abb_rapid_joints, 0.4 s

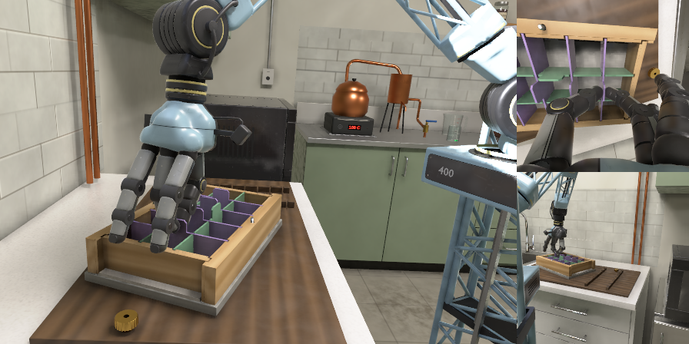R joints 42 42 46 103 145 -45 154, 738 -75 105, 9 8 -99, 69 71 12, 0, tips 0 -11 175, 30 96 176, 0 12 178, -30 99 175. Torso joints 562. Camera 865 461 331, -42 -87 -26, -90 42 6
MoveAbsJ [41.5,42.5,46.0,102.8,145.1,-45.4,153.8], vmax, fine, tool0;
g_MoveTo 0.0;
Set_thumb [0.0,-11.4,175.3];
Set_index [30.3,95.8,175.8];
Set_middle [0.0,11.7,178.0];
Set_ring [-30.3,98.7,175.1];
Set_torso [561.6];

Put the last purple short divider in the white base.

MoveAbsJ [41.5,42.5,45.9,102.8,145.0,-45.3,153.8], vmax, fine, tool0;
g_MoveTo 13.0;
Set_thumb [0.0,-20.3,174.9];
Set_index [30.3,110.8,167.8];
Set_middle [0.0,18.1,177.4];
Set_ring [-30.3,111.7,167.1];
